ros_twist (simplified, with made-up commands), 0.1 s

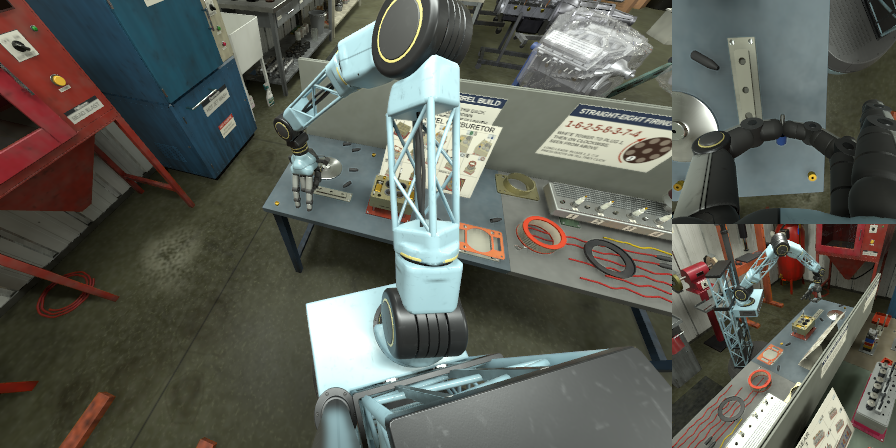R 651 134 918, -14 -18 -97, -82 58 1, 0, tips 0 -14 158, 30 108 170, 0 8 160, -30 98 176. Base. Camera 9 188 1614, 54 -12 -83, -22 -98 0

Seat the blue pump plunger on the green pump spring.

twist: {linear: {x: -0.066, y: -0.140, z: 0.070}, angular: {x: -0.64, y: 0.38, z: 0.15}}
gripper: {position: 0.000}
thumb: {thumb_x: 0.000, thumb_y: 0.000, thumb_z: 0.000}
index: {index_x: 0.000, index_y: 0.000, index_z: 0.000}
middle: {middle_x: 0.000, middle_y: 0.000, middle_z: 0.000}
ring: {ring_x: 0.000, ring_y: 0.000, ring_z: 0.000}
cmd_vel: {linear: {x: 0.000, y: 0.000}, angular: {z: 0.00}}
